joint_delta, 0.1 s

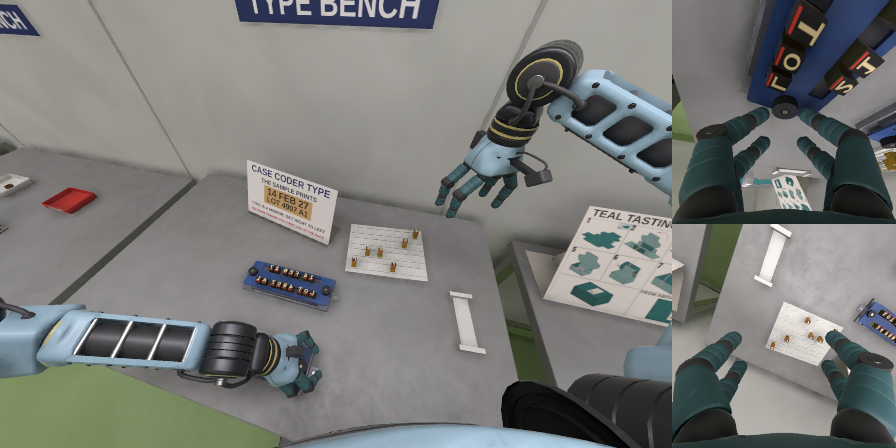R joints 105 73 -85 109 -79 107 122, 422 -337 315, 0 0 -100, -10 100 0, 87, tips 19 -52 131, 19 51 131, -19 52 131, -19 -52 131. L joints 76 46 -118 138 -133 47 104, 243 28 49, 0 -45 -89, 100 1 0, 30, tips 18 23 131, 19 -23 131, -19 -24 131, -19 23 131. Torso joints 781. Base. Camera 131 -14 620, 66 -11 -74, -17 -99 0

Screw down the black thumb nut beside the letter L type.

R501500501499501502500501t500500500i500501500m500500500r500500500 L467515517522423537608501t500499500i500500500m500500500r500500500 T499
